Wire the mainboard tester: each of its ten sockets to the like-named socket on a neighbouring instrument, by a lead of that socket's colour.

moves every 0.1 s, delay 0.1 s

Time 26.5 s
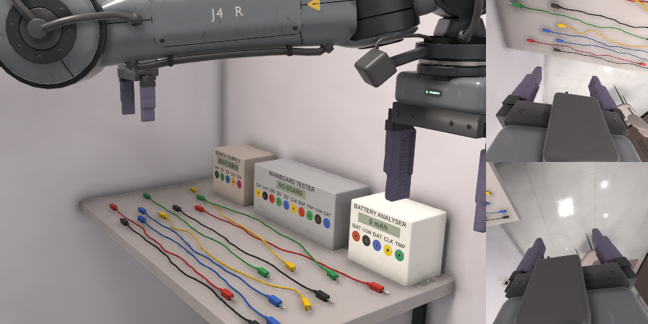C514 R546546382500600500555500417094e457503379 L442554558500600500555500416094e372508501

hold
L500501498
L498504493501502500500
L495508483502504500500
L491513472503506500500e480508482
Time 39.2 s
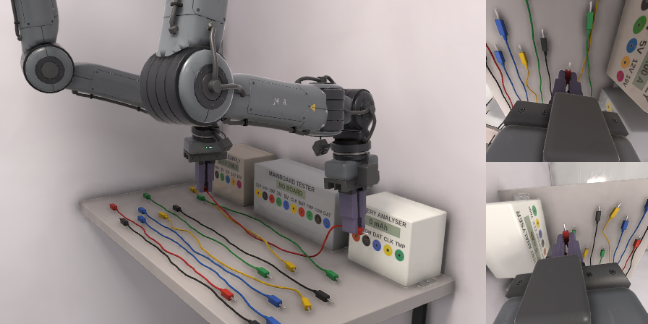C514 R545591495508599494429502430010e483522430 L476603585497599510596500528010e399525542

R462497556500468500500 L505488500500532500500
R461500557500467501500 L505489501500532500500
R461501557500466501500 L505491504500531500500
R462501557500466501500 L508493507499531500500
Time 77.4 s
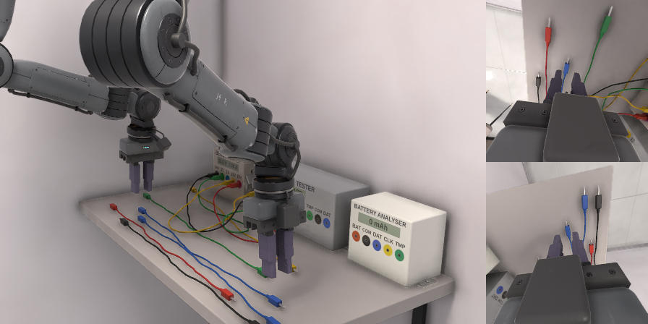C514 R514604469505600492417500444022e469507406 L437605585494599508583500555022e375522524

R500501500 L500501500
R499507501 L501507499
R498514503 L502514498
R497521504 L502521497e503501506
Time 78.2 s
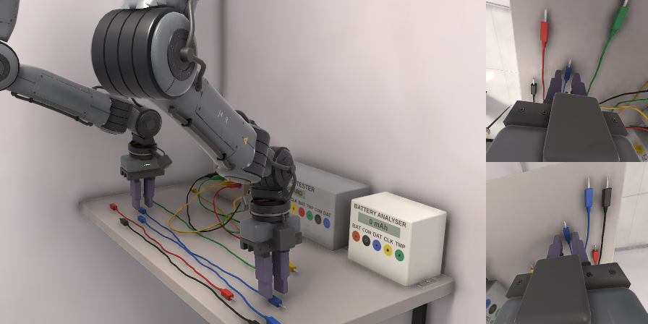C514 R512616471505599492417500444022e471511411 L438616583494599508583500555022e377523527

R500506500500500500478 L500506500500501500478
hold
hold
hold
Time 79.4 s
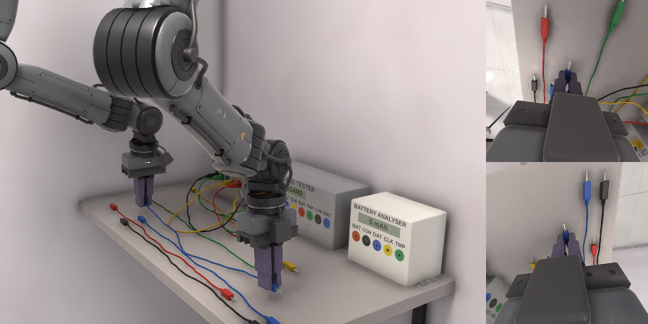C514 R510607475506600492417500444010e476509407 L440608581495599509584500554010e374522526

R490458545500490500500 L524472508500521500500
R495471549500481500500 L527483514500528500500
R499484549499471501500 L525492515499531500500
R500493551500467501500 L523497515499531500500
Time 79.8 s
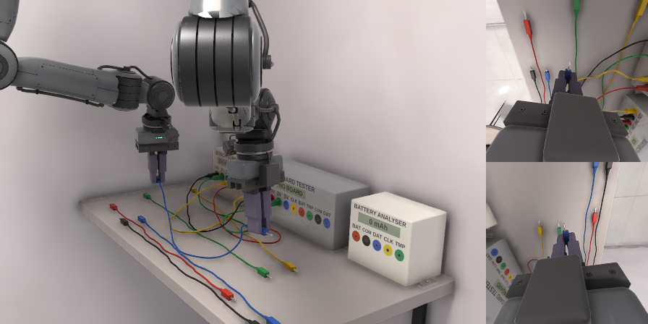C514 R507591497508599493437500422010e497515414 L452597585498600510599500516010e379524531

R501498553500466500500 L524499517500531500500
R502500552500466500500 L524500517500532500500
R503499552501467501500 L524500517500532500500
R502500551500467501500 L524501516500531500500
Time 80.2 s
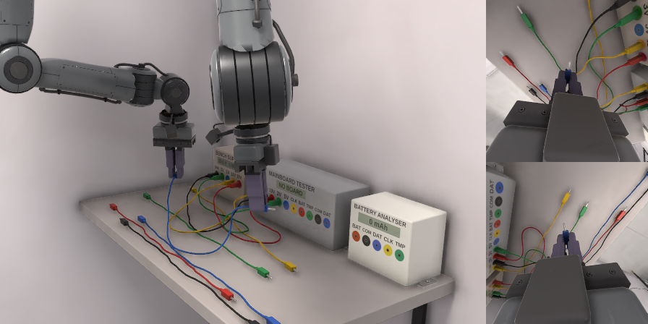C514 R508591518510599497478500402010e500522432 L461597592502600510596500473010e388525539

R504502551500467500500 L524502516500531499500
R507506550501467500500 L523504516500531499500e520498527
R508512547501468500500 L522507515500530500500
R510519539500472500500 L521509515500525500500
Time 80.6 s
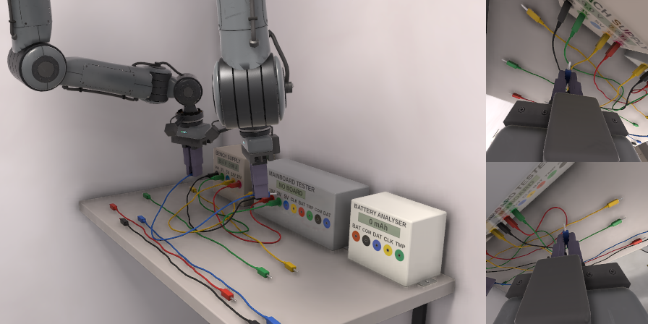C514 R510594543510599503535500406010e501525452 L473599600507599507569500427010e397524551

R513523530500477500500 L520511513499518500500
R512523519501487501500 L516512510500510500500
R509518511501496501500 L512511508
R505512505500499500500e508497510 L506508505
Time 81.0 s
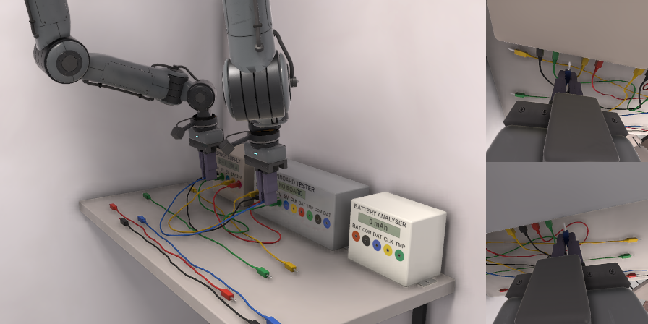C514 R515602552508600505555500416010e504525463 L480603605508600506555500416010e404521560

R503506503 L504504502
hold
R500501499
hold
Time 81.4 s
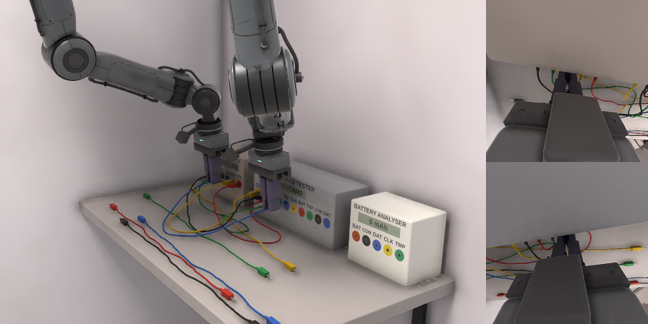C514 R516605553508600505555500417010e506524464 L481605605508599506555500416010e405520561

hold
R503500502 L503500503
R507500505 L507500505
R511498508501501499500 L513497508500500499500
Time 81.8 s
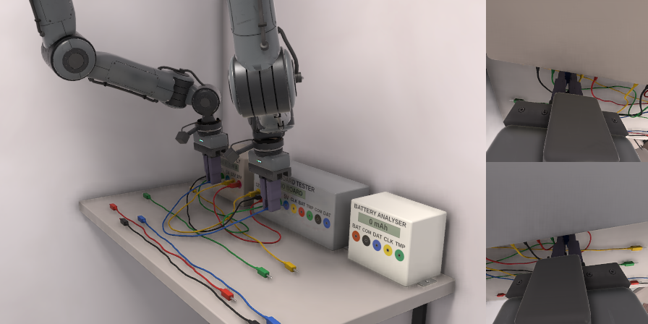C514 R517605554508600505555500417010e506524466 L483605607508599506555500416010e407520562

R513497509 L516495509501500498500
R518494512502501498500 L521492512502499497500
R522492515 L525489515502499495500
R525490517503502497500 L528486517503500494500
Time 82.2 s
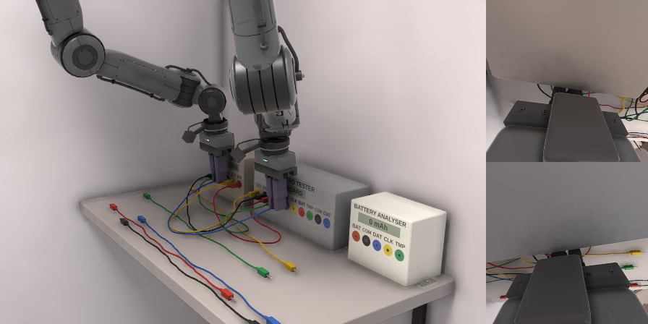C514 R520605556508600505555500416010e508523469 L486605608508600505556500417010e412518564

R528488519504502496500 L533483520504500493500
R530487521 L533482520504500492500
R532486522505503496500 L535481521
L536481521
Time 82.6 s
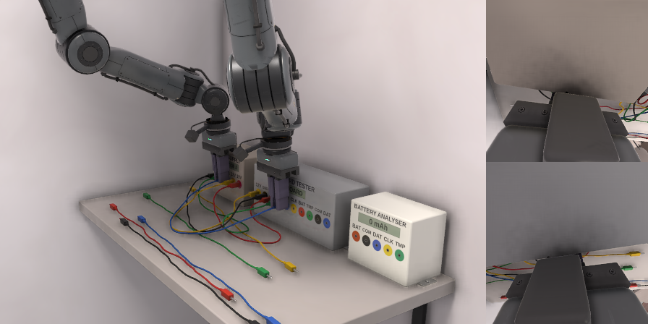C514 R521605556507600504555500416010e508523471 L486605609508600505555500417010e415517566

R531487522 L535481520
R526489518504502495500 L529485517504499493500
R520492514504501496500 L521488513503499494500
R513495509503501497500 L514493508502500496500
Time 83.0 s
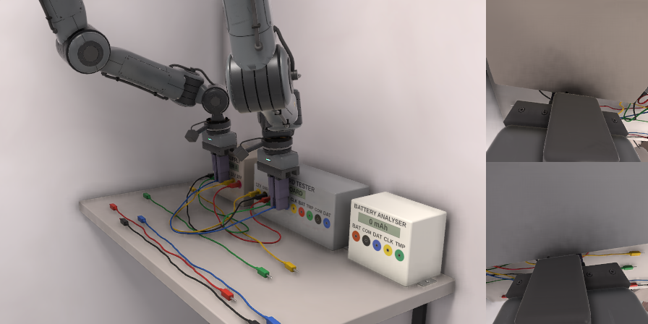C514 R521605556507600504555500416010e507523470 L486605609507600505555500417010e414517565

R507498504502500497500 L506497504502500498500
R502500501501500498500 L501499501501500499500
R499501499500499499500 L497502498
R498502498 L497502498500500500500
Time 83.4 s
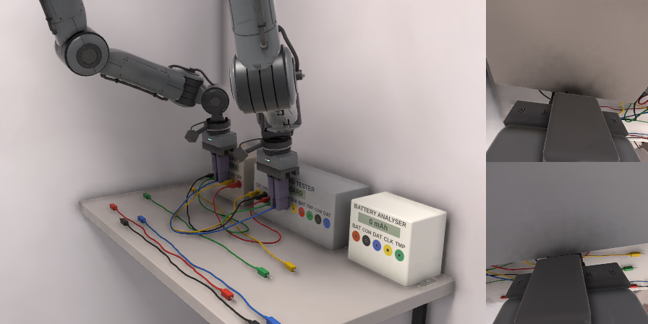C514 R521605556508600505555500416010e507523468 L486605609508600505555500416010e411519564

hold
hold
R499501499499500501510 L499501499499500501510
R500500500500500501508 L500501500500500500508
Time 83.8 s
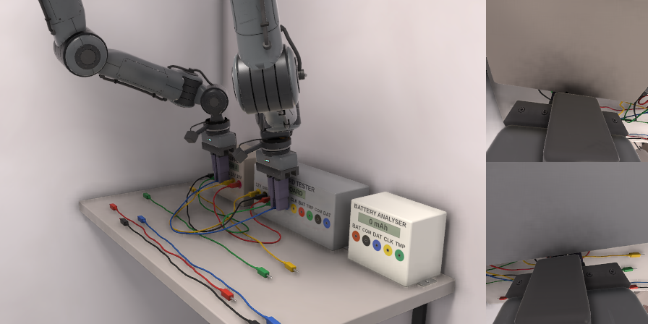C514 R521605556509599506555500417010e507523468 L486605609508599506555500417010e411518564

R500500500500500500500 L500501500
hold
hold
L500499500
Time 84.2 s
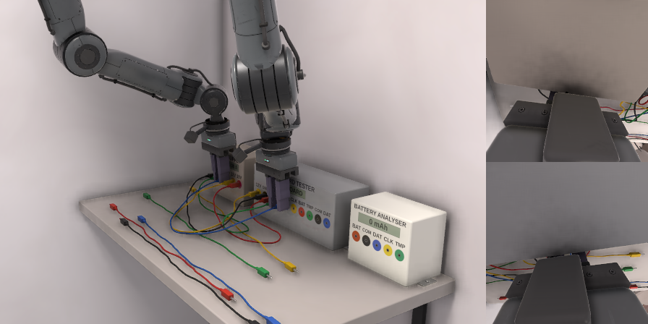C514 R521605556509599505555500417019e507523468 L486606609508599506555500417018e411519564

R497496498 L496493498
R494492496500501500504 L489487494500498500504
R491489493500504500500 L479483490500490500500
R489487491500509500500 L470482489499480500500
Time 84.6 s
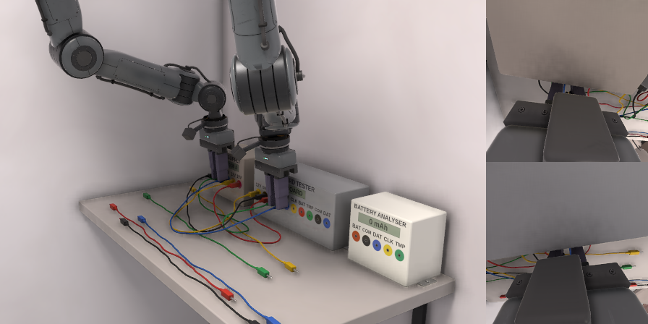C514 R519603555509599505554500416018e506524465 L483601607508599506558500419018e405521559

R489488490500516500500 L463486489499473500500
R490491490500522500500 L459492490500469501500
R491493490500524500500 L457497491500467501500
R490494489500525500500 L456499492500467500500
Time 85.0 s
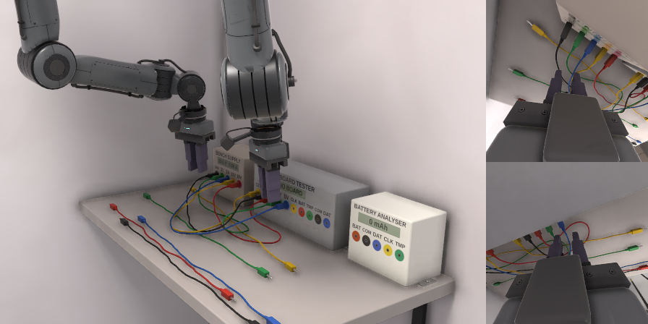C514 R514598551509600503530500404022e502525460 L466596603505600508586500450022e393525544

R490495488500525500500 L456500492500467500500
R491497488500525500500 L457501493500467500500
R492499488500525500500 L458501493500468500500
R492500487499525500500 L457501493500468501500
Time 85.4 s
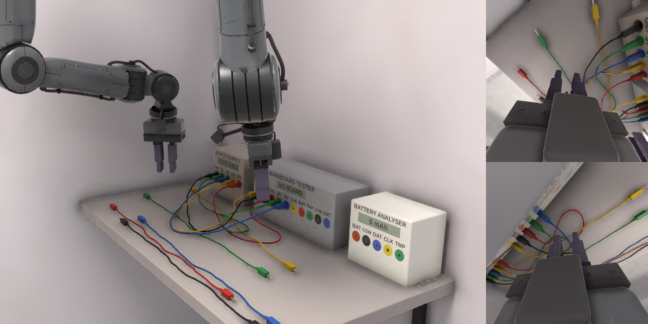C514 R510596545510600499486500401022e500525456 L444596599500600510600499505022e382524531

R491501486499524500500 L456501492500468501500
R491502487500524500500 L457500492500468500500
R492502488500522500500 L458500492500468500500
R493503490500519499500 L458502492500469501500
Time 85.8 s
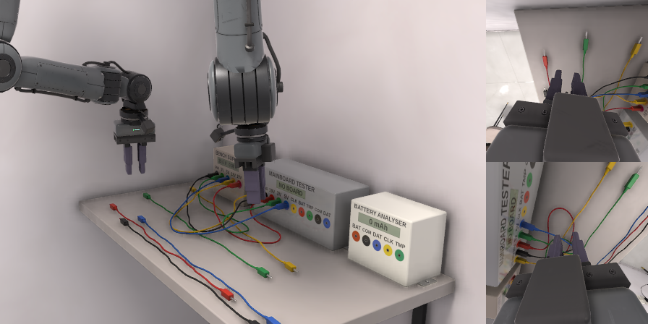C514 R506597539508600495454500411022e498525453 L427596596496600508588500547022e377522518

R493504490500513499500 L462503494500472501500
R492506489500507500500 L467504495501478501500
R493506491 L475506495501487500500
R495505494 L481508496500494500500e499498492
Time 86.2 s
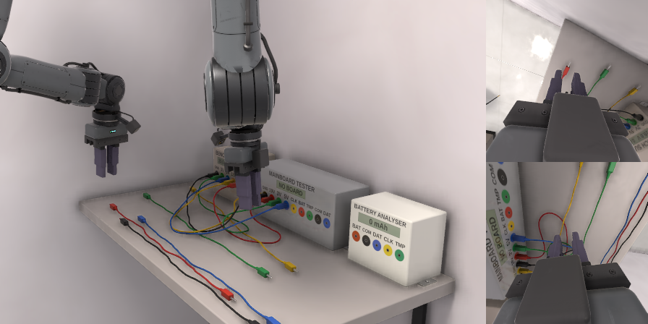C514 R503599535508600494440500420022e496525450 L411598593492600506564500577022e378520510

R498503496 L489506498
R499502499 L494504500
hold
R500500500
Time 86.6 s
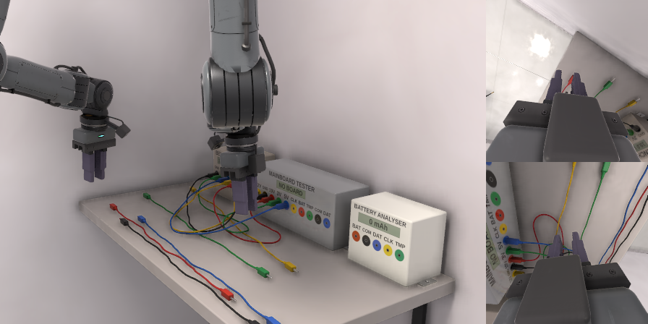C514 R502600533508599494440500420022e496526450 L407600592492600506561500579022e377520509

hold
hold
B499500499
B498499491
B495498476
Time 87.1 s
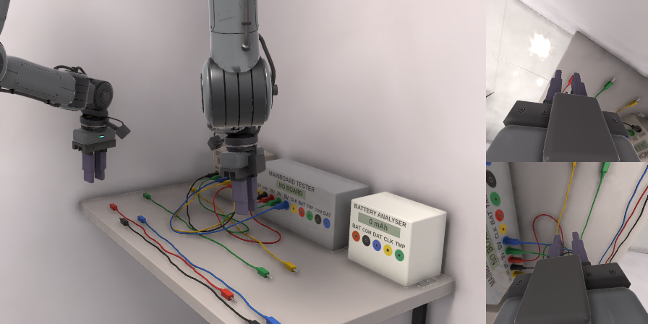C514 R502600532508600494438500421022e496526449 L408600592492600506563500578022e377520509

B492496459
B489495446
B487494438
B487494435
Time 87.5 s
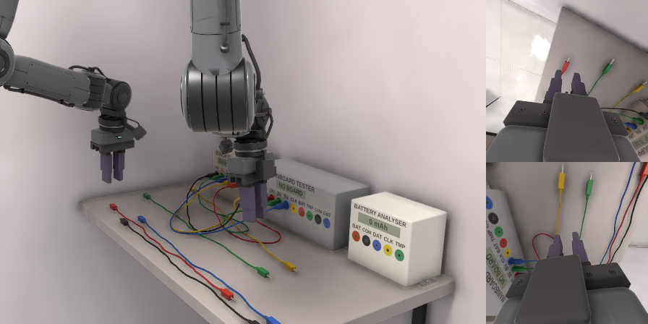C514 R507600517507600493427500431022e488526435 L423600591493600507574500568022e380520514

B487495437
B489496444
B491496455
B494497470
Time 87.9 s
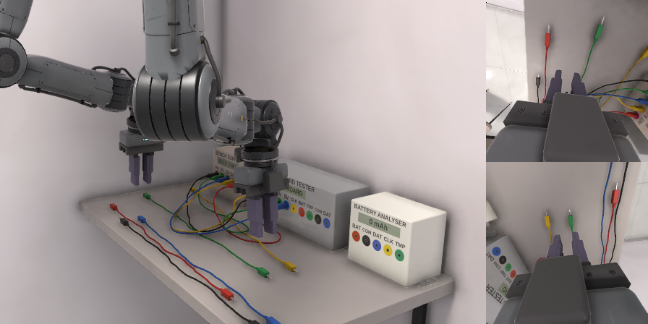C514 R510600499505600492417500445022e476526422 L440600587495600508584500554022e384520518

B498499488
hold
hold
hold
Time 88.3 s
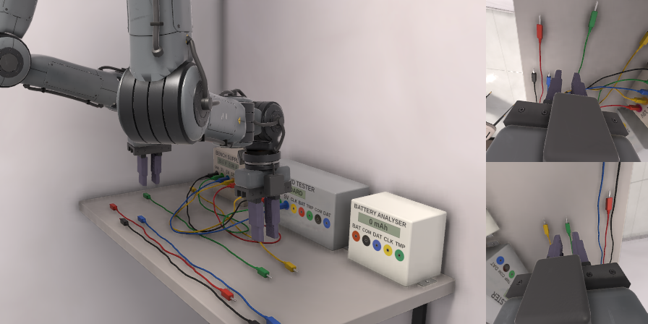C514 R510600498505600492415500447022e475526421 L442600586495600508585500552022e385520519

hold
hold
R500502500 L498499508
R500504500 L496497518
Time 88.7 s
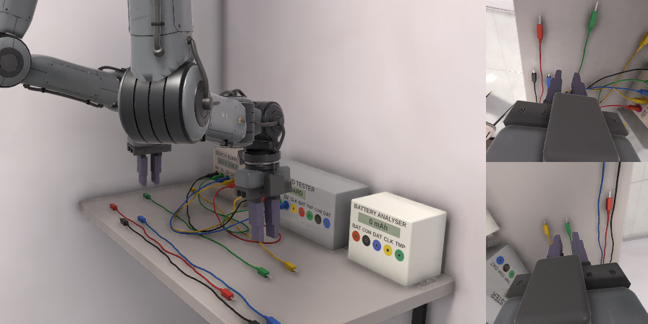C514 R510600497505599491415500447022e475526421 L442600587495600508585500552022e385520519

R499506501 L492495534
R499507501 L490494545
R499506501 L489500547
R500504500 L490507541
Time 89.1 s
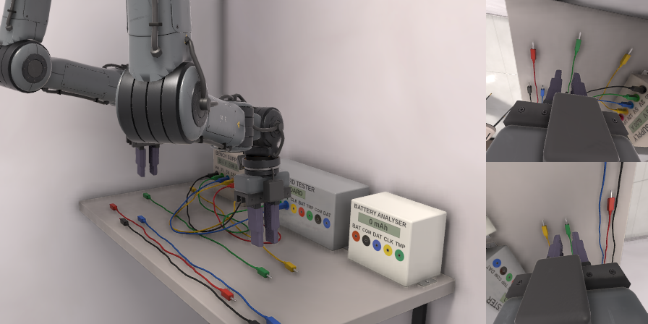C514 R510603498505600492415500447022e474526422 L438599605495600508585500552022e396524525

R500503500 L493512528
R500503500 L496513516
R500502499 L498509507
L500505503
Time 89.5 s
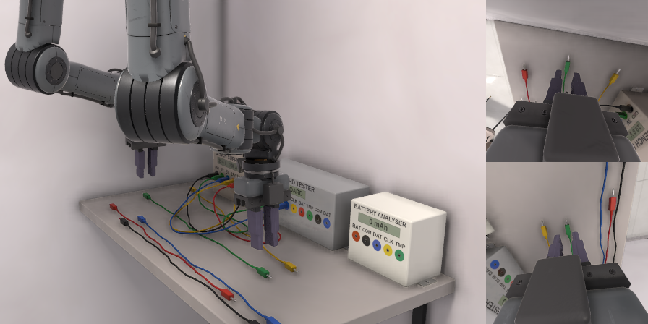C514 R509604498505600492415500447022e474526423 L436604614495600508585500552022e399525532

hold
hold
hold
R499507501 L500507498
R498515502 L501515497500499500500
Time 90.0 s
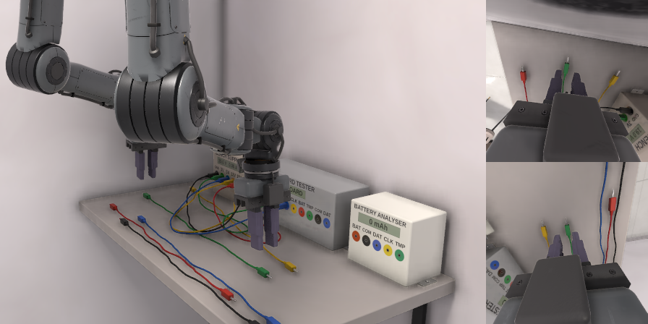C514 R510605497505600492415500447022e473526423 L436605614495600508585500552022e399525532

R497522503 L502522497500498500500
R498525503 L503525498500498500500
R499520501 L501520498
R500512500 L500513499
